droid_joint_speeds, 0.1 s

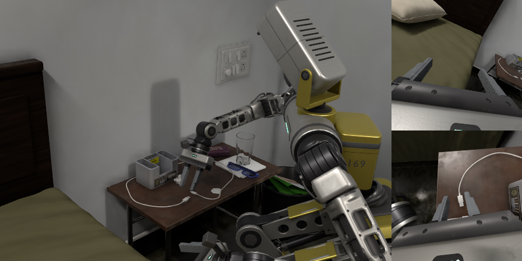R joints 30 66 -51 113 78 -52 152, 408 -218 64, 25 48 -84, 88 -47 0, 36. L joints -40 37 42 126 93 -42 143, 379 377 204, 88 -36 -32, -36 -93 6, 110. Torso joints 68. Camera 269 1211 894, 8 -92 -39, -99 -10 4

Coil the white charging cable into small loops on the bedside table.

[0.01, -0.15, -0.04, -0.16, -0.06, 0.01, -0.05, 0.67, 0.00, 0.00, 0.00, 0.00, -0.01, 0.00, 0.01, 0.00, 0.000]
